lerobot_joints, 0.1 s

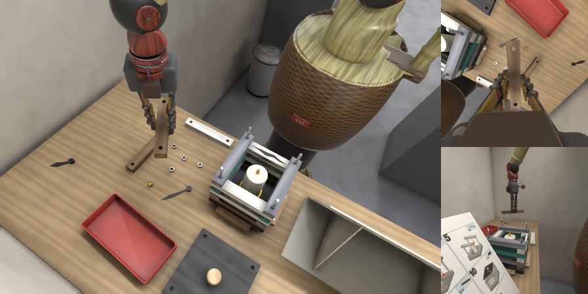R joints 25 19 32 86 1 43 -66, 566 -243 206, -1 1 -100, 65 -76 -1, 27. Torso joints 361. Base. Camera 813 65 695, -48 -27 -83, -60 80 8
{"j1.pos": 24.8, "j2.pos": 19.4, "j3.pos": 31.5, "j4.pos": 86.2, "j5.pos": 0.7, "j6.pos": 43.3, "j7.pos": -66.1, "grip.pos": 21, "t1.pos": 361.0, "forward.pos": 0.0, "left.pos": 0.0, "turn_left.pos": 0.0}

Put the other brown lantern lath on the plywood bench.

{"j1.pos": 28.5, "j2.pos": 25.1, "j3.pos": 32.0, "j4.pos": 82.0, "j5.pos": -0.6, "j6.pos": 40.9, "j7.pos": -52.9, "grip.pos": 0, "t1.pos": 360.9, "forward.pos": 0.0, "left.pos": 0.0, "turn_left.pos": 0.0}
